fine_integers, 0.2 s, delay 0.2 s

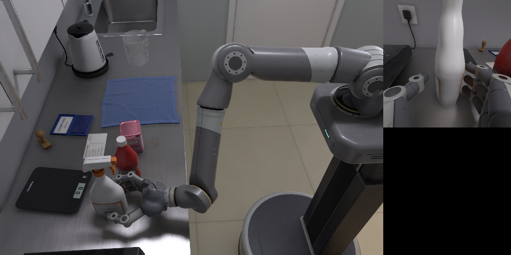R 810 154 59, 95 -14 -26, -15 -99 0, 83, tips 0 -56 176, 30 50 178, 0 50 178, -30 50 178. Camera 595 714 963, -3 -69 -72, -100 6 -1
80975,15427,5885,24149,-1772,18510,8273,0,-5611,17565,3034,4977,17799,0,4992,17777,-3034,4983,17790

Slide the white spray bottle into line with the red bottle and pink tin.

82665,15170,5835,24196,-1746,18487,6813,0,-4819,17566,3034,4198,17800,0,4197,17778,-3034,4189,17788
